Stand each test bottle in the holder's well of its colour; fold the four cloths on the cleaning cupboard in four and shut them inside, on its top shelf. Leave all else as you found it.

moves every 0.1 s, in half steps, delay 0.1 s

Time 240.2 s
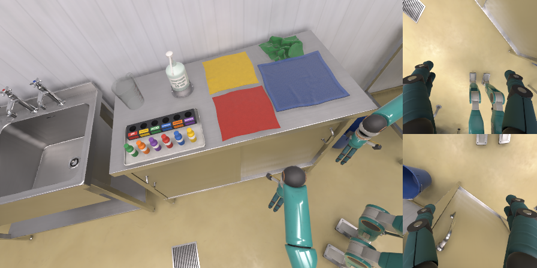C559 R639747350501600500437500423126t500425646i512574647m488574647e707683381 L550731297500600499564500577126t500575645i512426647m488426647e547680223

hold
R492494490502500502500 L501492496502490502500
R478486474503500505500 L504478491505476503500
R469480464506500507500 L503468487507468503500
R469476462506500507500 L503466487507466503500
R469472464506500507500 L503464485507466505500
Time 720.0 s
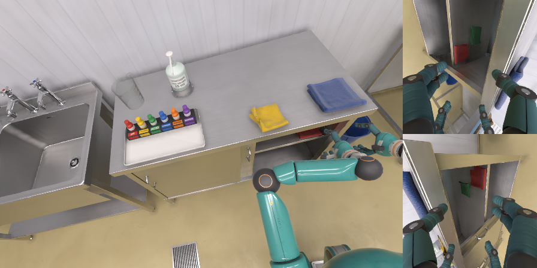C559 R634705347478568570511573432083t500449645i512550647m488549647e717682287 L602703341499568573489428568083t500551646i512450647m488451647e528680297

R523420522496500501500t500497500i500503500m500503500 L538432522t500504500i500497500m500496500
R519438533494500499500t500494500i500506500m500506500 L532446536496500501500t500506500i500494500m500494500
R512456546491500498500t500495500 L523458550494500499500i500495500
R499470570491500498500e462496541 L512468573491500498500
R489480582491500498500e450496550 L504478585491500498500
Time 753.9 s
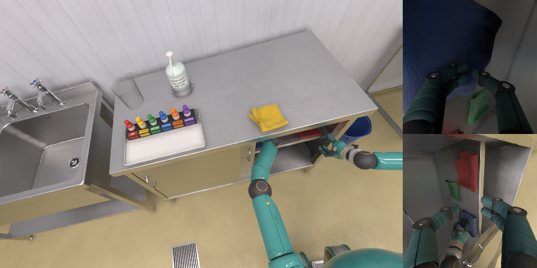C559 R616749363477567571511574434041t500471645i512528646m488528647e702702304 L544775400482575563479434572005t500512645i512490646m488490647e525713297

L521504493i500496501m500496500
L523504495
L524504497i500496502m500496501
L524504497
L524504497
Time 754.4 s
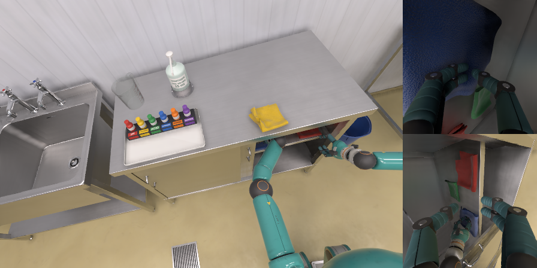C559 R616749363477567571511574434041t500471645i512528646m488528647e702702304 L549775399482575563479434572006t500512645i512489646m488489646e526713297

L524504497
L524504497
L524504497
L524504497
L518504490
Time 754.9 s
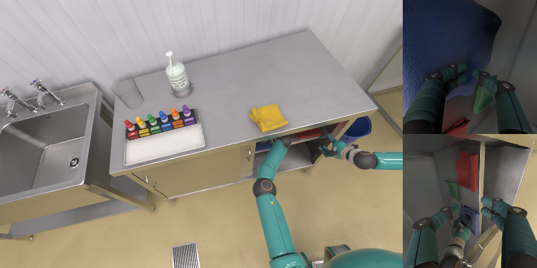C559 R616749363477567571511574434041t500471645i512528646m488528647e702702304 L555775398482575563479434572006t500512645i512489647m488489646e530713298

L512504481
L507504474
L504504472i500497500m500496502
L504504472
L504504472
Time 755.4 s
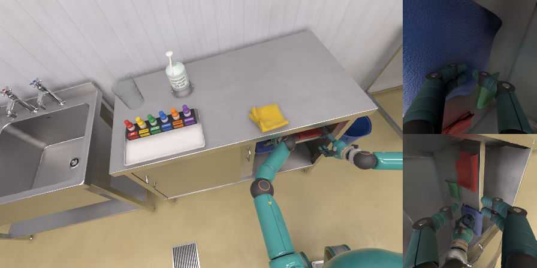C559 R616749363477567571511574434041t500471645i512528646m488528647e702702304 L559775393482575563479434572006t500512645i512489647m488489647e526712297

L504504472m500497501
L504506472
L504506472i500498501
L502504473
L502504481
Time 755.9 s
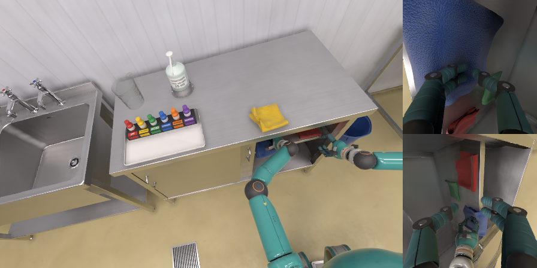C559 R616749363477567571511574434041t500471645i512528646m488528647e702702304 L560775386482575564479434572006t500512645i512489646m488489647e520711296

hold
Li500498501
hold
hold
hold
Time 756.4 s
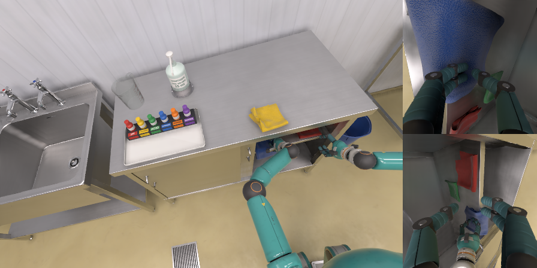C559 R616749363477567571511574434041t500471645i512528646m488528647e702702304 L560775384482575563479434572006t500512645i512489646m488489647e519711296

Li500498501
hold
L505504505m500498500
L513504512
L518504515i500498501
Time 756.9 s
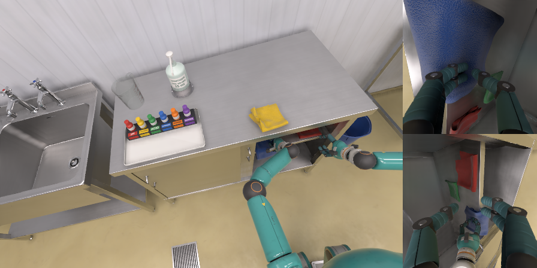C559 R616749363477567571511574434041t500471645i512528646m488528647e702702304 L560775384482575563479434572006t500512645i512489647m488489647e520711296

L520504516m500497501
L518504517
L520504518
L518502518
L520502518
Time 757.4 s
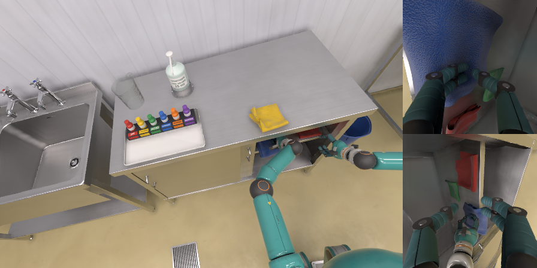C559 R616749363477567571511574434041t500471645i512528646m488528647e702702304 L565775388482575563479434572006t500512645i512489647m488489646e527712297

L520504516
L520504516
L518502517
L520504516m500497502
L513504512
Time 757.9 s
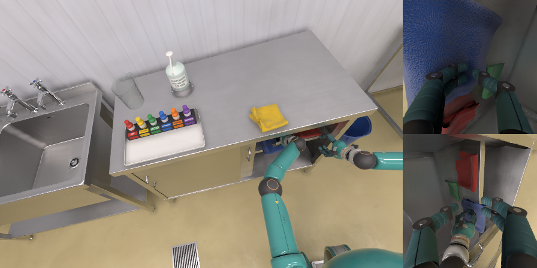C559 R616749363477567571511574434041t500471645i512528646m488528647e702702304 L570775392482575563479434572006t500512645i512489647m488489646e536713298

hold
L500504502
hold
Rt500497500i500503500m500503500
R496508501t500495500i500505500m500505500 L500490498502502502500
R490516502t500497500i500503500m500503500e486502509 L497474497504504501500t500502500i500496500m500495500
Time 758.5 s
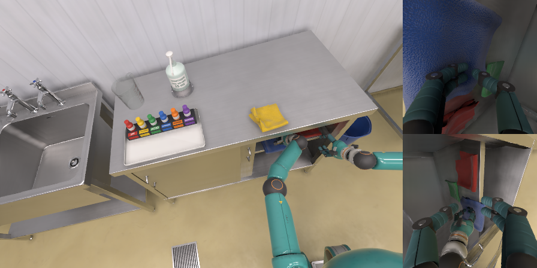C559 R616749363477566571511574434043t500469645i512529646m488529647e702702304 L572775394482575563479434572006t500512645i512489647m488489647e540714298

R484520503t500491500i500509500m500509500e482504512 L493470495504504501500t500511500i500487500m500486500
R482516502t500491500i500509500m500509500e482512510 L492474492504504501500t500519500i500481499m500481499
R482514502 L491480486506506499500t500520500i500482499m500482499
R482516500 L487486478503506497500t500513500m500489499
R480516500498500498500 L483488471503506497500
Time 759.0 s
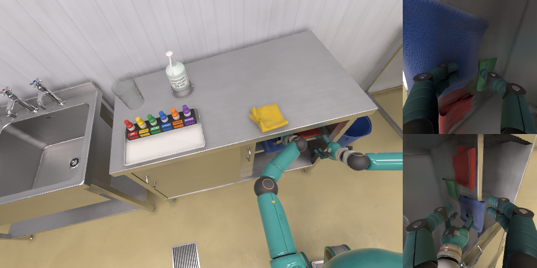C559 R612754364477567571511574434063t500459645i512539646m488540647e698704307 L570768391485572568483431570043t500531646i512470646m488470647e531710298

R480512500 L482488467503506497500i500498500
R477512499 L482490463504506499500
R477512499 L481492461502506500500
R475514499 L481496461502506498500
R476514501 L484498463503506497500t500503500i500497500m500498500
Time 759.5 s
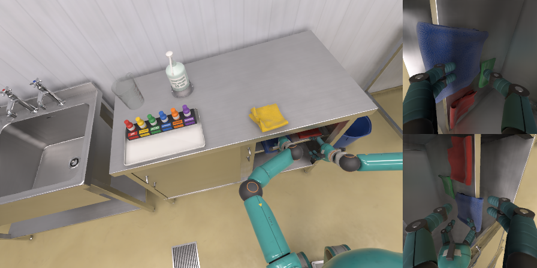C559 R606757364477567570512574433065t500458645i512540646m488540647e692707309 L565765382490570570485429569050t500534646i512467646m488467646e515708295

R474514502498500500500 L486498464t500508500i500492500m500493500
R474516502 L488498466502504498500
R469518501 L490500463502504498500
R467518499 L491504461502504500500e470496486
R467518499 L494502462502504500500e473492488
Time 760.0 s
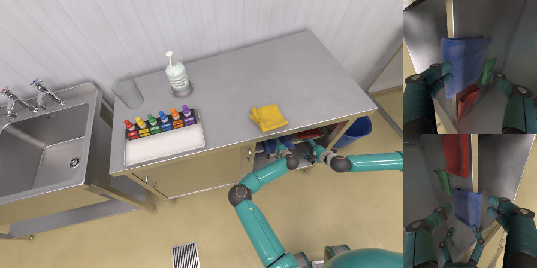C559 R598762364477568570512573433065t500458645i512540646m488540647e686711312 L562765372494569572487428568064t500541646i512460646m488461646e504707291

R468520503t500498500i500503500m500502500 L495502466502504498500t500502500i500498500m500497500
R470522505m500503500 L495502470500504498500t500503500i500497500
R473522506t500498500 L497504476500504500500m500497500
R477524507 L499512486500504500500
R481526506 L500524490
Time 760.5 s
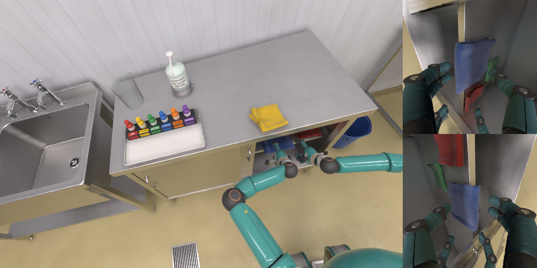C559 R590767365477568570512573433069t500457645i512543646m488543647e677716314 L560766364498568573489427567069t500544646i512457646m488458646e497707288

R483528508 L499534494
R486528509 L501540496
R491520506 L500530498
L500514498
hold
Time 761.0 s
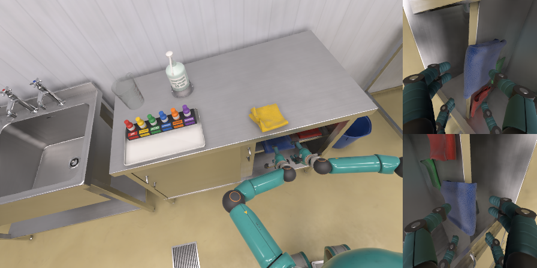C559 R587774367477568570512573433069t500456645i512543646m488543647e672720315 L560774363498568573489427568070t500544646i512457646m488457646e497712287

L500500500
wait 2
R498506509 L496506509
R494514518 L492514518502500500500e507502503
R492518518 L492518520
R493518516 L494516518
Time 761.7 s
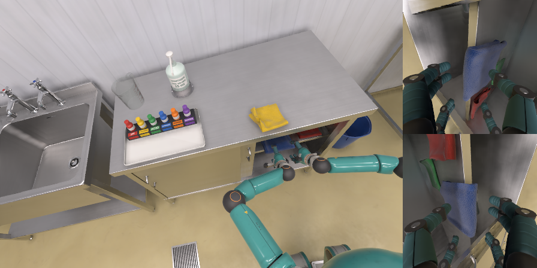C559 R586775369477568570512573433069t500456645i512543646m488543647e671721315 L560776364498568573489427567070t500544646i512457646m488457646e498712287

R496520511 L496520511500498500500
R496522509 L498520509
R497522507 L500522508
R499522504 L499522506
R499526504 L498526502
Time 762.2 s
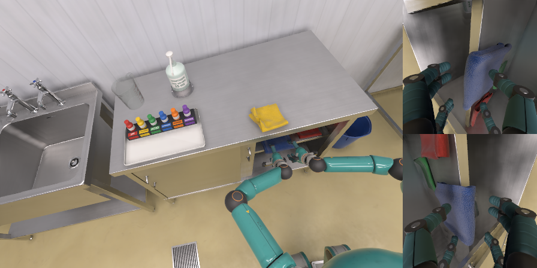C559 R585781372477568570512573433069t500456645i512543646m488543647e669724314 L559781368498568574488427567070t500544646i512457646m488457646e500715287

R500526502 L500524502
R500516500 L500516502
R500504500
hold
Lt500499500
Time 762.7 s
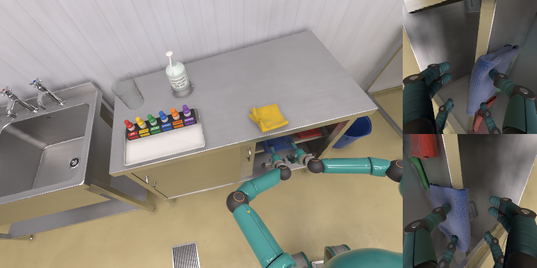C559 R585786373477568570512573433070t500456645i512543646m488543647e668726314 L559785368498567574488427567071t500545646i512457646m488457646e501719287

Rt500505500i500496500m500496500 Lt500496500i500505500m500504500
R500498502i500495500m500495500 L498498500t500495500m500505500
R499496504t500505500i500495500m500495500 L498496502t500495500i500505500m500505500
R499494504t500505500i500495500m500495500 L499496504t500495500i500505500m500505500
R499496504t500505500i500495500m500495500 L499496504t500495500i500505500m500505500
R501496504t500505500i500495500m500495500 L499494504t500495500i500505500m500505500
R499494504t500505500i500495500m500495500 L499494504t500495500i500505500m500505500
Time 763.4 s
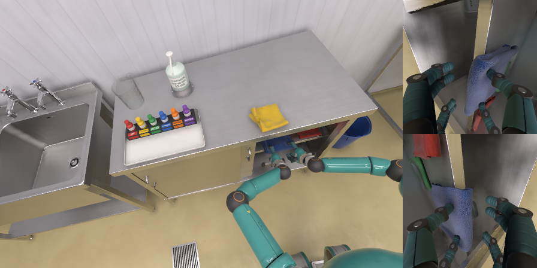C559 R585785373477568570512573433057t500462645i512536646m488536647e668726314 L558785369498567574488427567059t500539646i512464646m488464646e501718287

R499494504t500505500i500495500m500495500 L499496504t500495500i500505500m500505500
R499496504t500505500i500495500m500495500 L499496504t500495500i500505500m500505500
R501496504t500505500i500495500m500495500 L499494504t500495500i500505500m500505500
R501496504t500505500i500495500m500495500 L499494504t500494500i500505500m500505500
R498496502t500505500i500495500m500495500 L499494504t500494500i500505500m500505500
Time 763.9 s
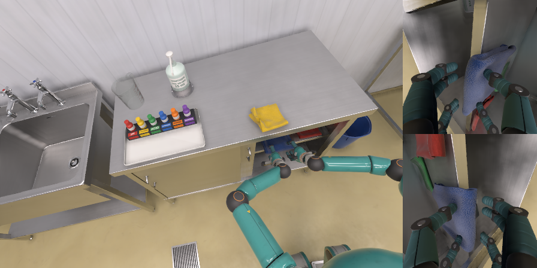C559 R584783374477568570512573433044t500468645i512529647m488530647e667725314 L558783370498568574488427567046t500533646i512471646m488471647e501717288

R498494502t500505500i500495500m500495500 L499496504t500494499i500504500m500505500
R499494504t500505500i500495500m500495500 L498496502t500494499i500504500m500505500
R501496504t500505500i500495500m500495500 L500496502t500494500i500504500m500505500
R500496502t500505500i500495500m500495500 L501494504i500504500m500505500
R498494502t500505500i500495500m500495500 L499496504t500495500i500504500m500505500e501490504
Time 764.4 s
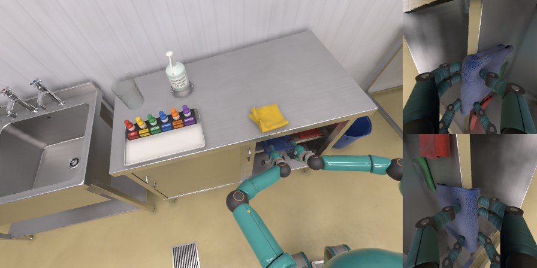C559 R584782375477568570512573433030t500475646i512522647m488522647e667724314 L558782371498567574488427567031t500526645i512477646m488478647e501717288

R499494504t500505500i500495500m500495500 L498496502t500495500i500504500m500505500
R499496504t500505500i500495500m500495500 L498496502t500494500i500504500m500505500
R499494504t500505500i500495500m500495500 L499494504i500504500m500505500
R499494504t500506500i500495500m500494500 L499494504t500494500i500504500m500505500
R501494504t500506500i500495500m500494500 L501496504t500494499i500505500m500505500
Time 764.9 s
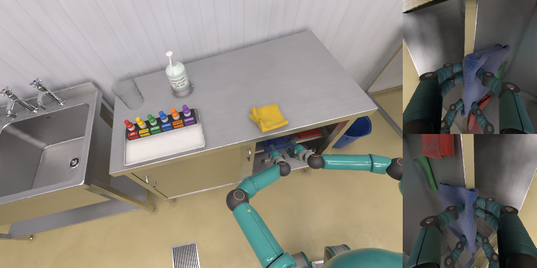C559 R584780376477568570512573433017t500482646i512515647m488516647e667724315 L558780372498568574488427567019t500519646i512482646m488484647e501715288

R501496504t500506500i500495500m500494500 L498496502t500493500i500505500m500506500
R500496502t500506499i500495500m500493499 L498496502t500493499i500506499m500506499
R500496502t500507499i500494500m500492499 L498496502t500498499i500506499m500507499
R500498502t500503499i500494500m500492499 L500496502i500507499m500508499
Ri500493499m500496498 Lm500508499
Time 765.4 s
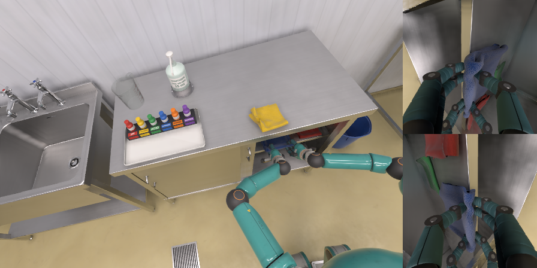C559 R584779377477568570512573433007t500487647i512510647m488512648e667723315 L558779373498568574488427567012t500515647i512485647m488487648e501714289

Ri500493499 L500500500i500507499m500508499
Rm500495498 Lt500497499i500507499m500509498
Rt500514494i500491495m500487495 Lt500497499i500508499m500509498
Rt500523488i500484491m500480491 Li500508499m500505498
Rt500530484i500479488m500475488 Li500509499
Ri500480489 Lt500496499i500509498
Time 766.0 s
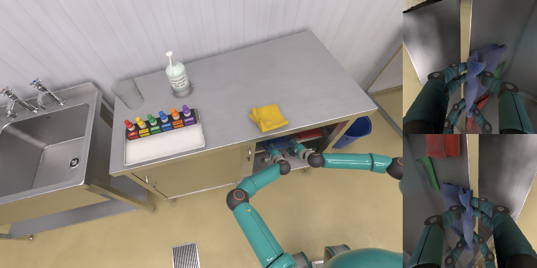C559 R584779377477568570512573433003t500487646i512505647m488510648e667723315 L558779373498568574488427567011t500520647i512490648m488493649e501714289

Lt500491497i500508496m500509496
Lt500481492i500515492m500517492
R500498502 L500498502t500472486i500521488m500523488
R503484505504502501500 L501484506504500501500t500471485i500523487m500525487
R504470509509502502500 L502470510508500500500m500524487
R503464512509500502500 L500464510509500502500
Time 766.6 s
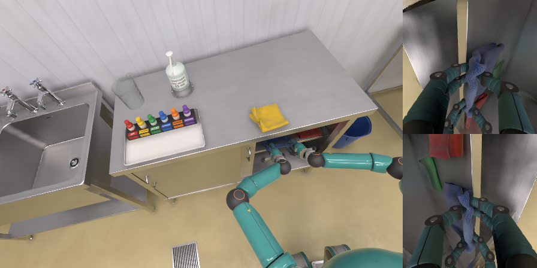C559 R584777378477566571511575434002t500488646i512504646m488509647e667722315 L558777374498566575489425565006t500517646i512493647m488495647e501714289

R503466514509500502500e505480503 L499464513509500502500
R501466516509500502500 L500466516509500502500
R501466516511500502500 L500466516509500502500
R502468518508500500500 L500468516509500502500
R498468519508500500500 L496468519510500500500
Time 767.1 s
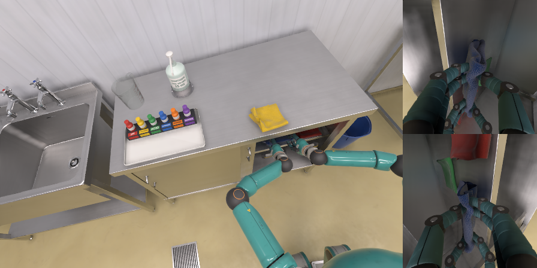C559 R585767382476560577510580441002t500488646i512504646m488509647e669718316 L558767378497560580490420559006t500518646i512494647m488495647e501711289

R496468521509502502500t500528484 L495470522510500500500e501486504
R496470521509502502500 L495470524509500502500
R497472525509500502500 L495470524509500502500
R495472526509500502500 L493472524509498502500
R493474526509500502500 L491472526509498502500
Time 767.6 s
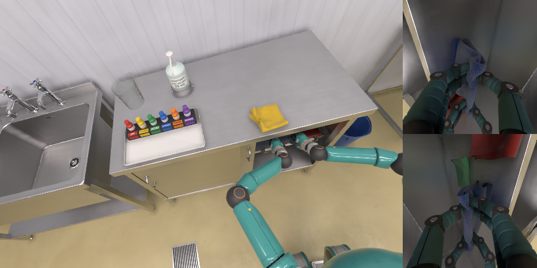C559 R584759388476553581509584447002t500487646i512504646m488509647e668716317 L557759384496553585491415553006t500518646i512494647m488495647e502708290

R496474528508500500500 L493474526508500500500
R496474528506500501500 L494476528508500500500
R496476529507500503500 L494476530507500503500
R495478532507500503500 L492476530507500503500
R495480532506502501500 L493480532506500501500
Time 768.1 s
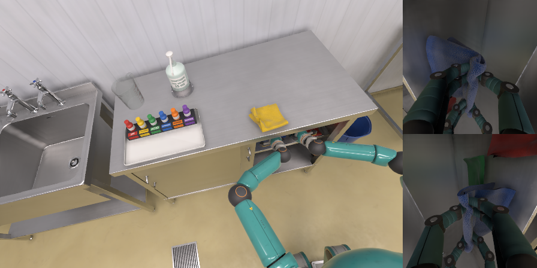C559 R582752396475548584508588453001t500487646i512504646m488508647e665714317 L556752392495547588492412547006t500518646i512494647m488495647e504707291

R495482532506502501500 L493484532506500501500
R495486534508500500500 L493486534506500501500e516496507
R496490536507500503500 L491488535506500501500e518496508
R496492538504500501500 L491492535506500501500e518500508
R496494538504500501500 L492498537506500501500i500521489
